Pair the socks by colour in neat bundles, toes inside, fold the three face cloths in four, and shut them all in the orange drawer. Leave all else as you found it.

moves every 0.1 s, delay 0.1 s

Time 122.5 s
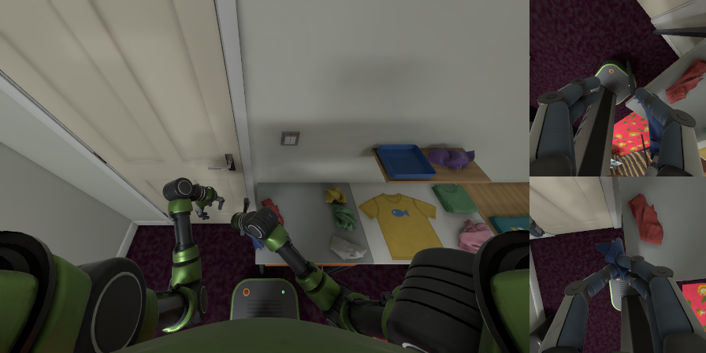C555 R481685323500593537600501498000t500495645i512507646m488507647e558661246 L441691337501600491582504557048t500534645i512468646m488468646e444661252 E500555

hold
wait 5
R498498499 L497501498
R495497499 L494502496501501500500
R491496499 L489504493502502500500
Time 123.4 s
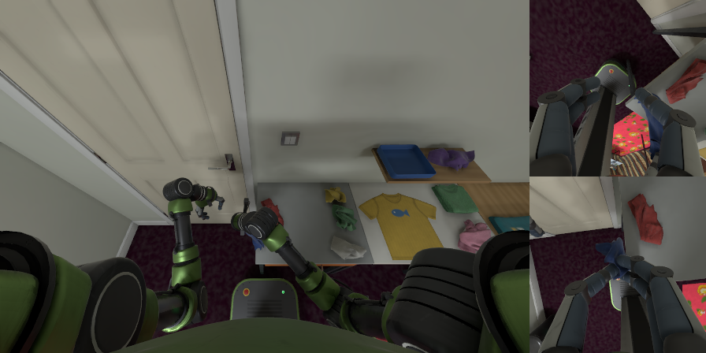C555 R481685323500593537600501498000t500495645i512507646m488507647e558661246 L441691337501600491582504557048t500534645i512468646m488468646e444661251 E500555

R487495499 L485506491503503500500
R485494499 L482507490504503501500
R483493500 L481508489504503501500
R483494500501500501500 L480509488504503501500
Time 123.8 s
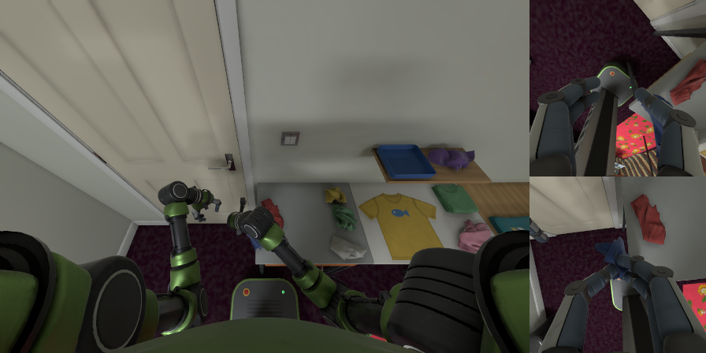C555 R477683323500593537600501498000t500495645i512507646m488507647e555661248 L436693335501600494583502555048t500534645i512468646m488468646e445661249 E500555

R483495500 L480510488504504501500
R485498499 L482511488504504501500
R488502499 L485512488503505500500
R493507500 L488512489502506500500
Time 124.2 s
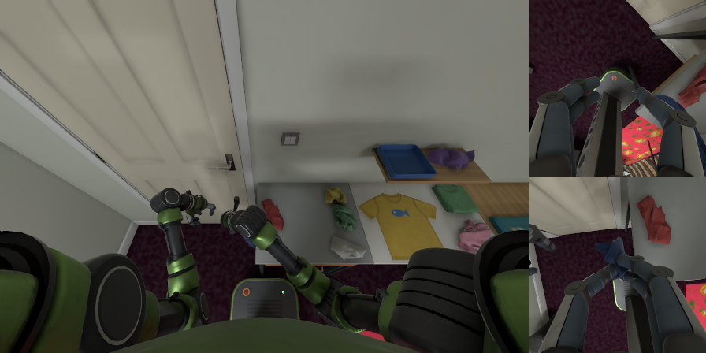C555 R471682323500593538600501498000t500495645i512507646m488507647e552661251 L430696331500600498585501552048t500534645i512468646m488468646e446661245 E500555

R497511501 L491512490501506500500
R499512501 L495512492500505501500
R501512500 L497510493500504501500
L499506495
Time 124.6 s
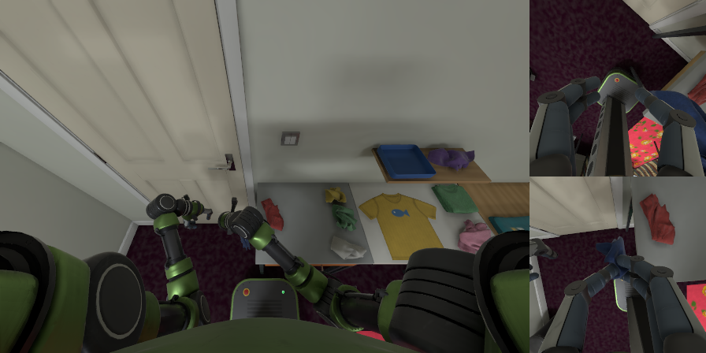C555 R469686324500593538600501498000t500495645i512507646m488507647e552661251 L426701328500600500589500546048t500534645i512468646m488468646e447661244 E500555

hold
R501501499
hold
hold
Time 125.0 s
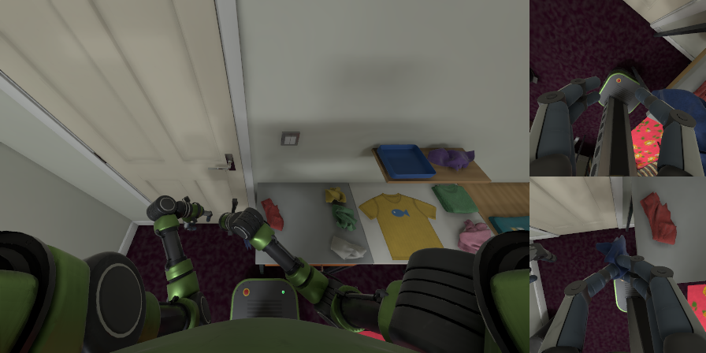C555 R469687324499593538600502498000t500495645i512507646m488507647e552661251 L426702327500600500589500545048t500534645i512468646m488468646e448661243 E500555

hold
hold
hold
hold
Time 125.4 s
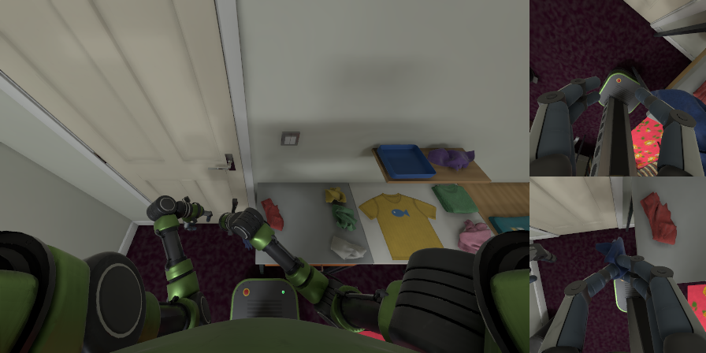C555 R470687324499593538600502498000t500495645i512507646m488507647e552661251 L426702327500600500589500545048t500534645i512468646m488468646e448661243 E500555

hold
hold
hold
hold
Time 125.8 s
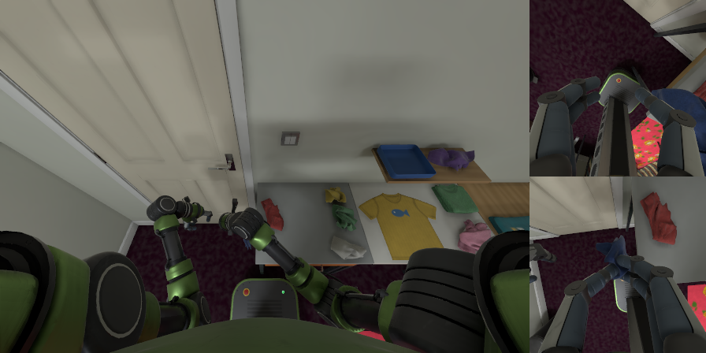C555 R470687324499593538600502498000t500495645i512507646m488507647e552661251 L426702327500600500589500545048t500534645i512468646m488468646e448661243 E500555

hold
hold
hold
hold
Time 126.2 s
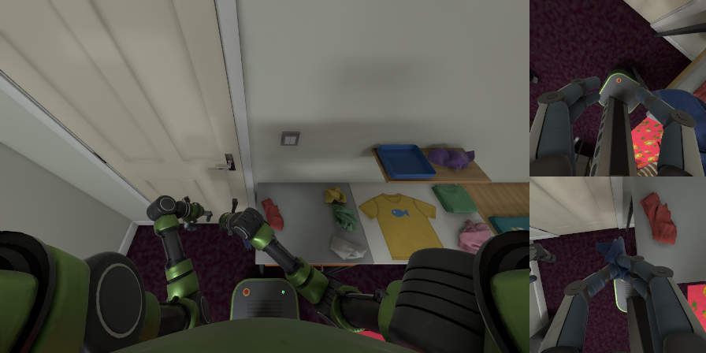C555 R470687324499593538600502498000t500495645i512507646m488507647e552661251 L426702327500600500589500545048t500534645i512468646m488468646e448661243 E500555

hold
hold
hold
R507500499 L502500499t500497500i500503500m500503500
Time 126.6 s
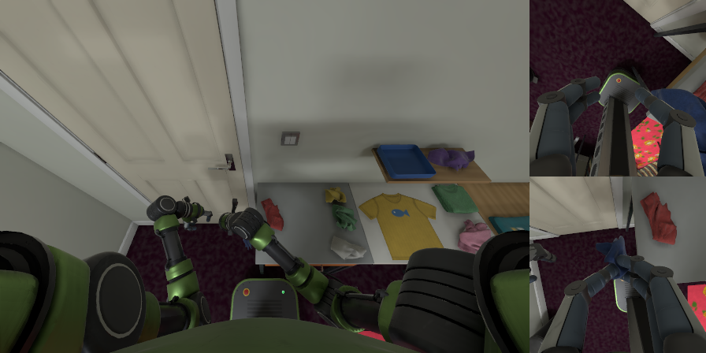C555 R470687324499593538600502498000t500495645i512507646m488507647e552661251 L426702327500600500589500545048t500534645i512468646m488468646e448661243 E500555

R513502498 L503500498t500496500i500505500m500504500
R521504498499500500500 L504501498t500495500m500504500
R527505497 L506501497t500496500i500505500m500504500
R532506498499500500500 L507501497t500499500i500501500m500500501
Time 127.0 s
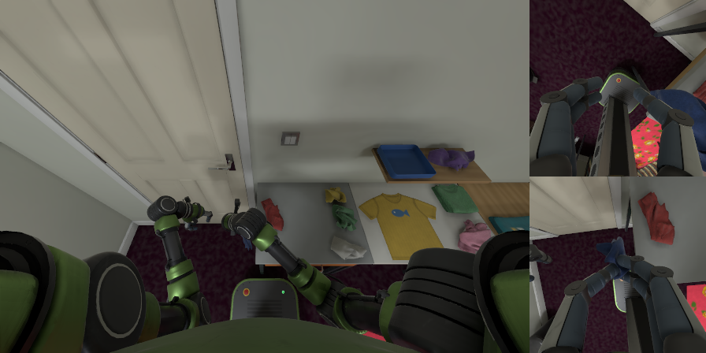C555 R474688324499593537600502498000t500495645i512507646m488507647e556661248 L427703327500600500589500545041t500530645i512472646m488471646e448661242 E500555

R535507498 L508502497500500499500t500492498i500506499m500506499
R537507498499500500500 L510503496t500498500i500501500m500503500
R537508498 L512504496t500492498i500506499m500507498
R538508498498500499500 L515505495t500502501i500499500m500499500
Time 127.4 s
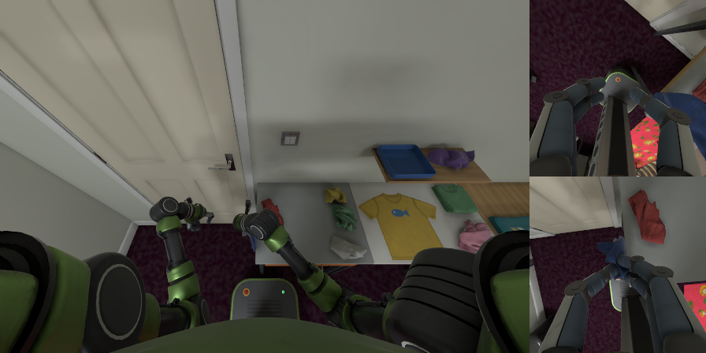C555 R483690324499593536600502498000t500495645i512507646m488507647e560661244 L429703327500600500589500545032t500525644i512476646m488475646e448661241 E500555

R538509498 L518505495i500499501m500499501
R538508498498501499500 L520506494i500498501m500498501
R538509498 L521507494t500501501
R538509498498500500500 L522508494
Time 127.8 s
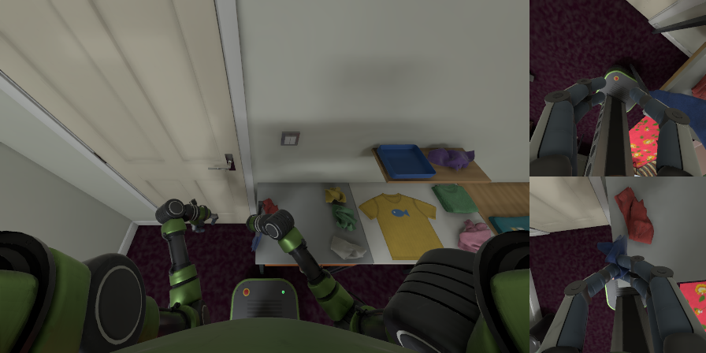C555 R495693323500594534600501498000t500495645i512507646m488507647e564660237 L434705325500600500589500545034t500526645i512475647m488475647e449660238 E500555

R538509498498500500500 L522508494
R538509499 L522508494
R537510499498500499500 L522508494
R536512499498501500500 L522508494
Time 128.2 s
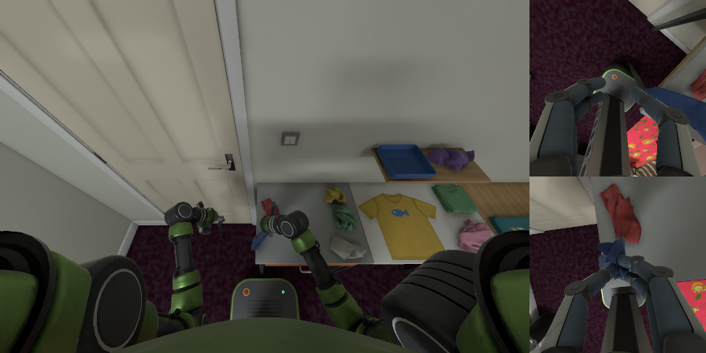C556 R505694312499595532600501499000t500495645i512507646m488507647e565657220 L439706311500600500589500547034t500526646i512475647m488475647e449658221 E500555

R535514500497501500500 L522508495
R534517500496502500500 L522508495
R533518502496502500500 L521508495
R533520502496503500500 L521508495
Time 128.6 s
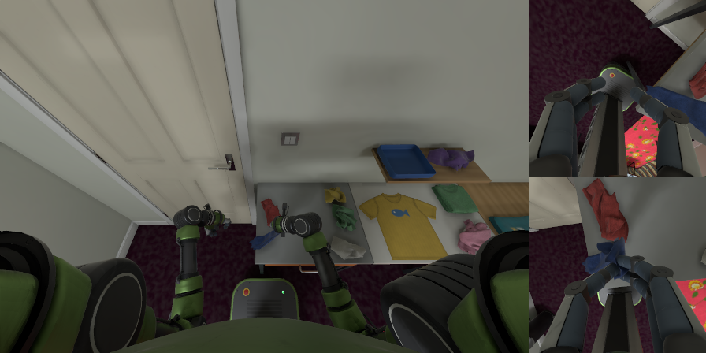C556 R518700312499596528600501498000t500495645i512507646m488507647e562656214 L447710310500600500589500546034t500526646i512475647m488475647e448657217 E500555

R533520502496503500500 L521509495
R533521501496503500500 L521509495
R533521502496502500500 L521509495
R532521502496502500500 L521508496
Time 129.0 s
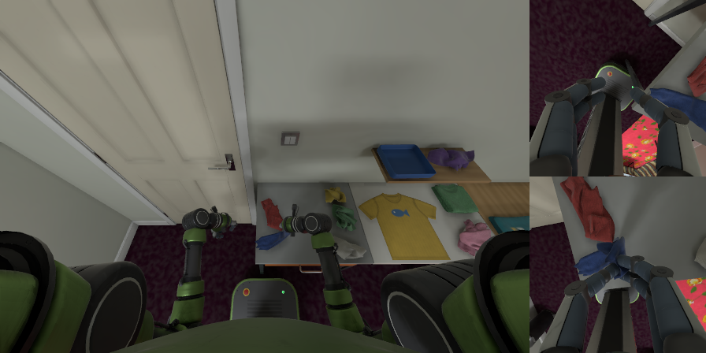C556 R528706313500597525600502495000t500495645i512507646m488507647e558656213 L453712309500600500589500546034t500526646i512475647m488475647e447657215 E500555

R532520502496502500500 L521508496
R532521502496503500500 L521509496
R532521502496503500500 L521509495
R532522501496503500500 L521509495
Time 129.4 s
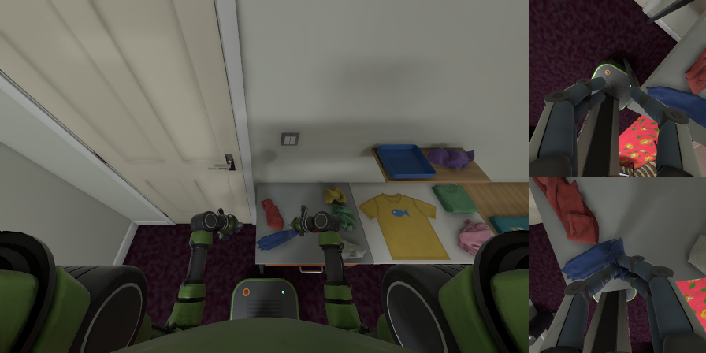C556 R538713314500598520600502493000t500495645i512507646m488507647e554657215 L459715308500600500589500546034t500526646i512475647m488475647e444657214 E500555

R531522501496503500500 L521509495
R531522501496503500500 L521509495
R531522501496503500500 L522509494
R531523501496503500500 L522509495
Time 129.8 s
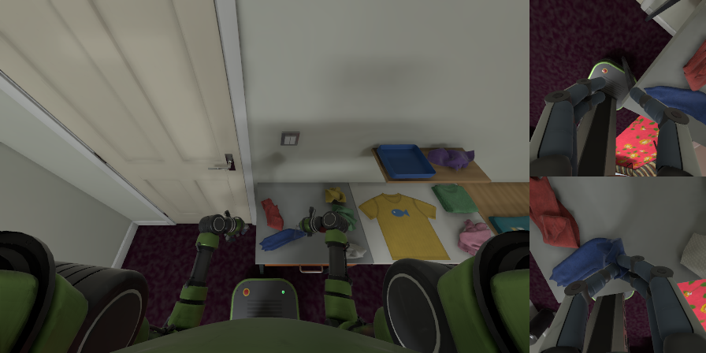C556 R550721315500599515599502489000t500495645i512507646m488507647e551658221 L467719306500600500589500546034t500526646i512475647m488475647e441657213 E500555

R531523501495503500500 L522509495
R530523500495503500500 L522509495
R530523501495503500500 L522509495
R530523500496503500500 L522509495
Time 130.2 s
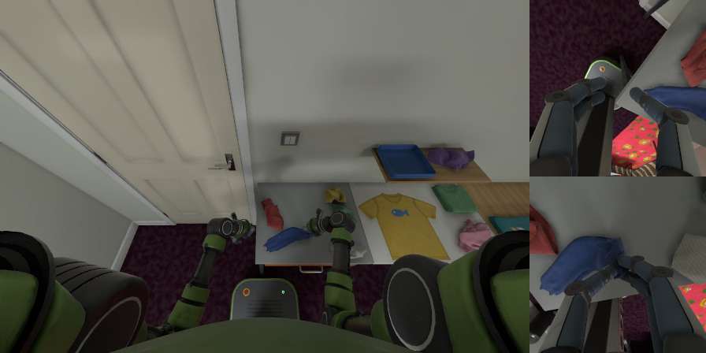C556 R560729316500600510599502485000t500495645i512507646m488507647e551659228 L474722305500600500589500546034t500526646i512475647m488475647e439657214 E500555

R530523500496503500500 L522509495
R531523500496503500500 L522509494
R530523500496503500500 L521509495
R528521501496503500500 L520509495
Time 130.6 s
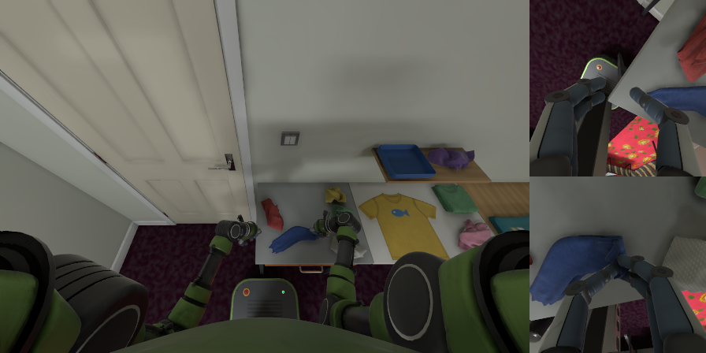C556 R569736316500600505598501482000t500495645i512507646m488507647e553659235 L482725304500600500589500546034t500526646i512475647m488475647e437657216 E500555

R526519501496503500500 L518508496
R521516500496502499500 L516506496
R517512500497502499500 L512505496
R511508499 L508503497
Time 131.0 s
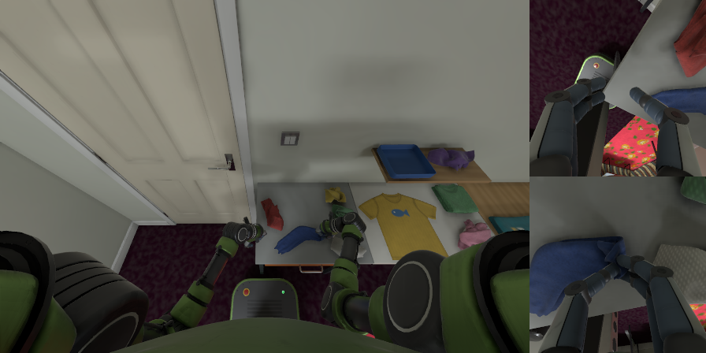C556 R577743316500600501598500479000t500495645i512507646m488507647e556659241 L487727303500600500589500546034t500526646i512475647m488475647e436657218 E500555

hold
hold
hold
hold
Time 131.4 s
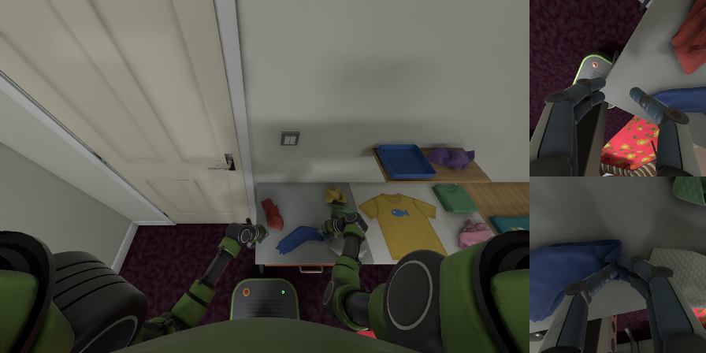C556 R580744316500600499598500478000t500495645i512507646m488507647e557659242 L489728302500600500589500546034t500526646i512475647m488475647e435657218 E500555

hold
hold
R499499500 L499499499
hold
hold
R500500500
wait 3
R500499499501500501500 L505502498
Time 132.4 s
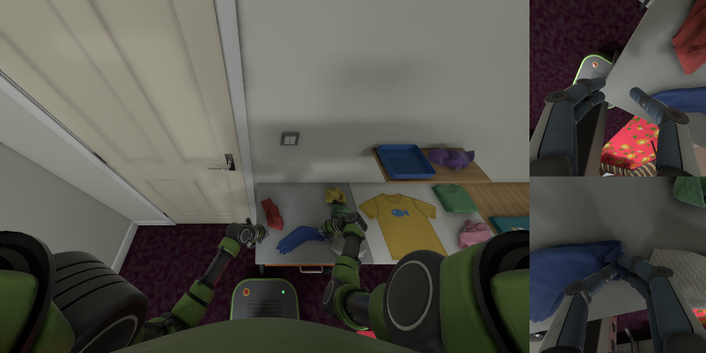C556 R580744317500600500598500478000t500495645i512507646m488507647e557659242 L489728303501600500589500546034t500526646i512475647m488475647e436657218 E500555

R500499499501500502500 L512504497
R500499499501500504500 L521506496500499500500
R500500499502500506500 L527508495500498500500
R500500499502500508500 L532510495500497500500
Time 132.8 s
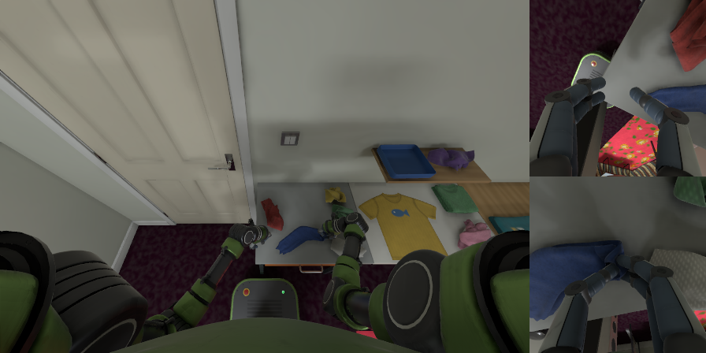C556 R580744317497600501598503478000t500495645i512507646m488507647e557659243 L493729302500600500588500547034t500526646i512475647m488475647e435658220 E500555

R500500499502500509500 L535512494500497500500
R501500499502499509500 L538512494500496500500
R500500499503499509500 L539513495501496500500
R500499499503500511500 L538515496
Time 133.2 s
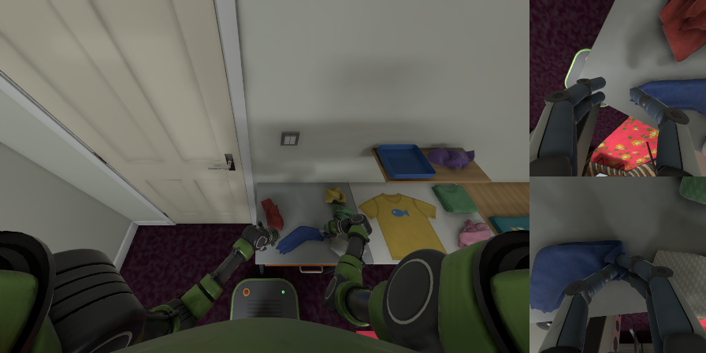C556 R579744317488599503597513479000t500495645i512507646m488507647e559659244 L504733301500600500586501550034t500526646i512475647m488475647e436658225 E500555

R500500499503500513500 L536516497501497500500
R500500499504500515500 L533517498500497499500
R500500499504500515500 L530517499500497499500
R500500499503500513500 L525515500
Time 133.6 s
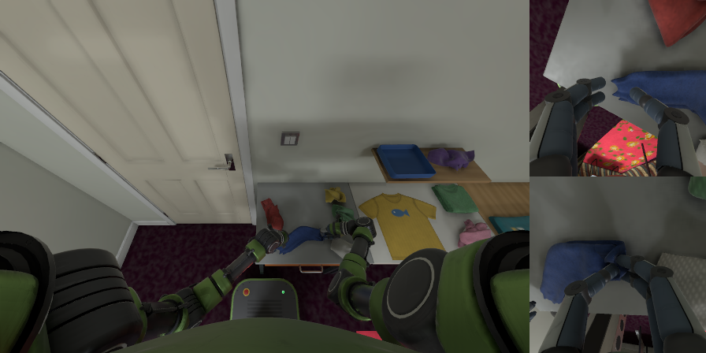C556 R579744317471596507593530480000t500495645i512507646m488507647e563658249 L517740300500600500584500554034t500526646i512475647m488475647e442659234 E500555

R500499499502500509500 L520511500
L512507500500499500500
R499499499
L501501499
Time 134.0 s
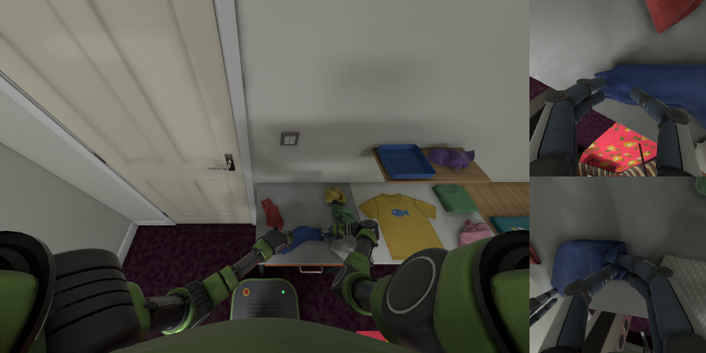C556 R579744317464593508591537480000t500495645i512507646m488507647e565658251 L522743301500600500584500555034t500526646i512475647m488475647e445659237 E500555

hold
hold
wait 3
L500501499
L500502500
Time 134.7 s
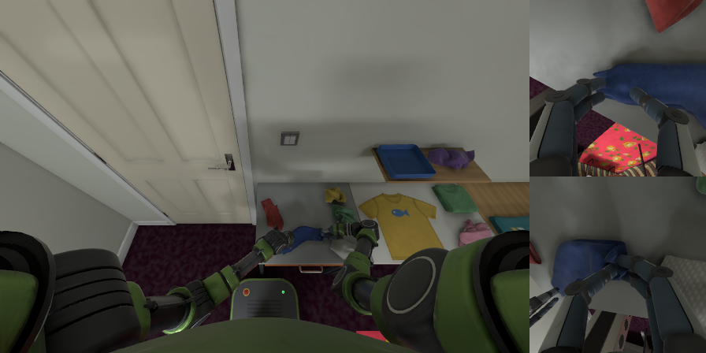C556 R579744317464593508591537480000t500495645i512507646m488507647e566658251 L522743301500600500584500555034t500526646i512475647m488475647e446659237 E500555

R499500499500500501500 L501505501
L502507502500501499500
R498500499 L502509502
R497500499 L502508501
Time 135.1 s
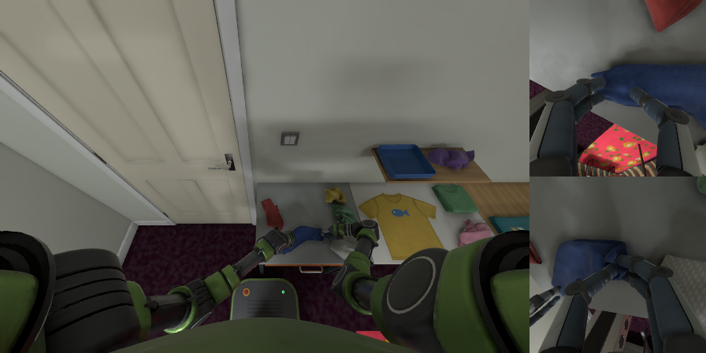C556 R579744317463593508590538480000t500495645i512507646m488507647e566658252 L523745301500600500584500555034t500526646i512475647m488475647e447659239 E500555

R494499499 L502506500
R491499499
R491499499
R493499500 Lt500501500
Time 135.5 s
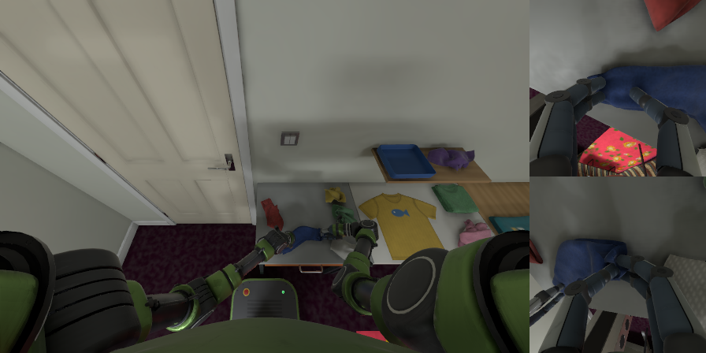C556 R578744317463592508590538480000t500495645i512507646m488507647e565658251 L524746302500600500584500554033t500525646i512475647m488475647e448659239 E500555

R496499500
Lt500502500
hold
hold
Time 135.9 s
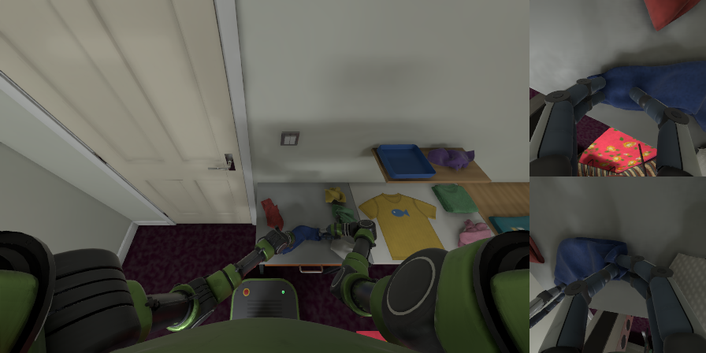C556 R576744317463592508590538480000t500495645i512507646m488507647e565658250 L524747302500600500584500554034t500526645i512475647m488475647e448659239 E500555

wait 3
L499501499t500496500i500505500m500505500
hold
L499502499t500496500i500505500
Lt500496500i500505500m500505500
L498503499t500496500i500505500m500505500
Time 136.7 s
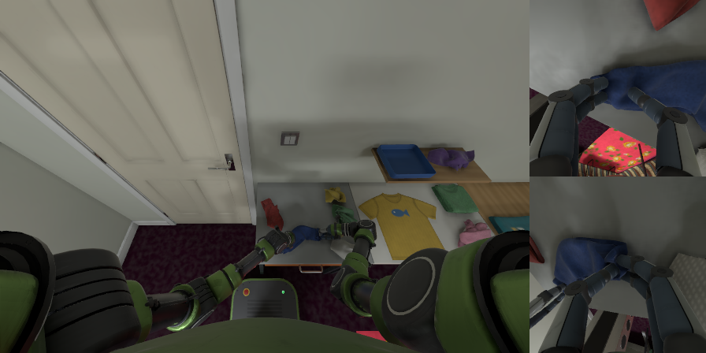C556 R576744317463592508590538480000t500495645i512507646m488507647e564658250 L524747302501600500584499554026t500522645i512480647m488479647e448659239 E500555

Lt500496500i500505500m500505500
Lt500496500i500505500m500505500
Lt500496500i500505500m500505500
Li500505500m500505500
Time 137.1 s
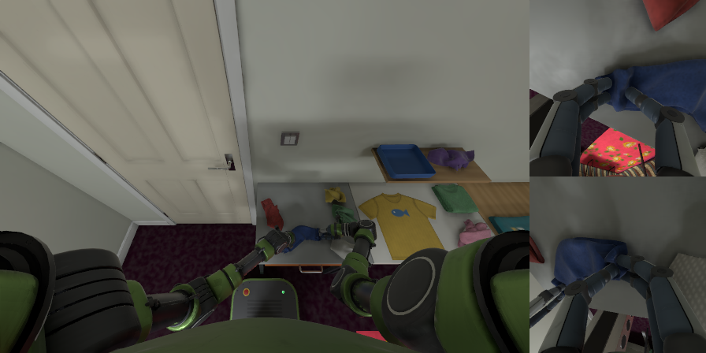C556 R576744317463592508590538480000t500495645i512507646m488507647e565658250 L524747302501600500584499554016t500518645i512485646m488484647e448659240 E500555

Lt500496500i500505500m500505500
Li500504500m500505500
Lt500497501i500504500m500505500
Lt500497501i500504500m500505500
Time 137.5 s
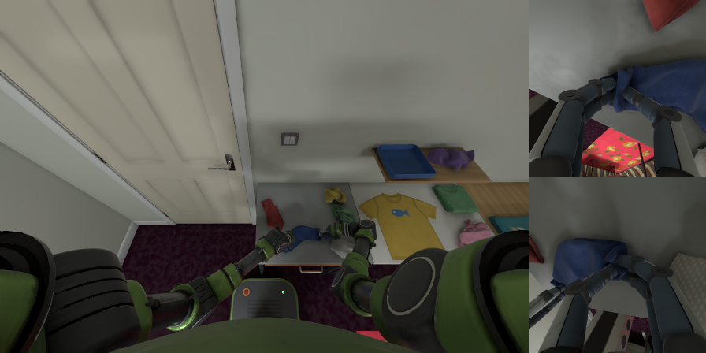C556 R576744317463592508590538480000t500495645i512507646m488507647e564658250 L524747302501600500584499554009t500515645i512490646m488489647e448659240 E500555

Lt500496501i500504501m500506500
Lt500495500i500505500m500506500
Lt500500499i500505500m500507499
Lt500501499i500506499m500507499
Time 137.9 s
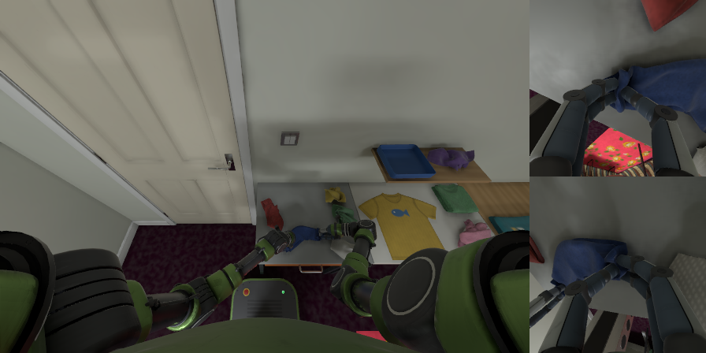C556 R576744317463592508590538480000t500495645i512507646m488507647e564658250 L524746302501600500584499554003t500513646i512493647m488493648e448659240 E500555

Lt500493497i500505498m500507497
L498502498t500480491i500513493m500514492
Lt500470484i500520488m500522487
Lt500468481i500522486m500524485
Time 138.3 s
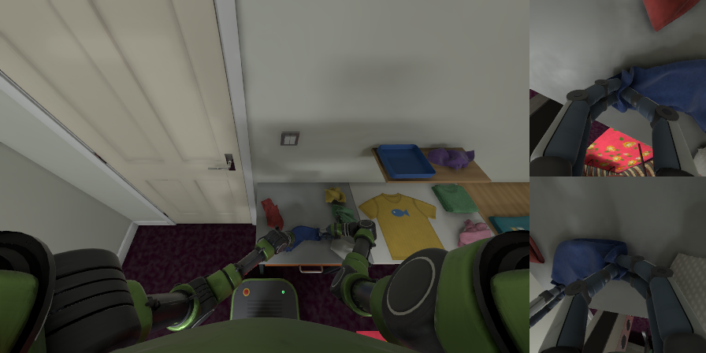C556 R576744317463592508590538480000t500495645i512507646m488507647e565658251 L524747302501600500584499554000t500513645i512496646m488496647e449659240 E500555

L498503498t500469482
Lt500470482i500522487
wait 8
L498503498
hold
hold
L499500499
R500500499 L500496499500501501500
R501500499 L501491500500502501500
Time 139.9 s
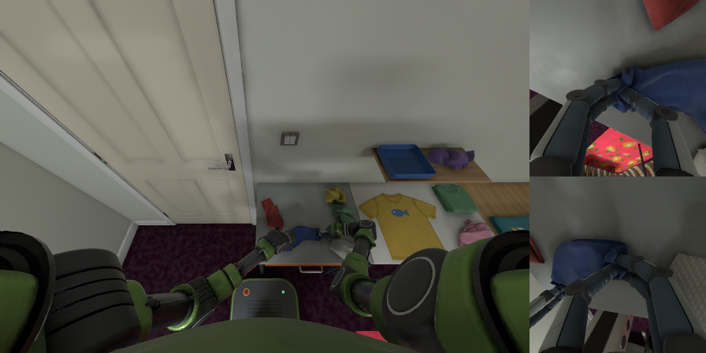C556 R576744317463592508590538480000t500495645i512507646m488507647e565658250 L524747302501600500584499554000t500511644i512496646m488496647e449659240 E500555

R502500499 L502487501
R502499499 L504483502500502500500
R502499499 L505481503500503500500
R502499499500500499500 L507481504
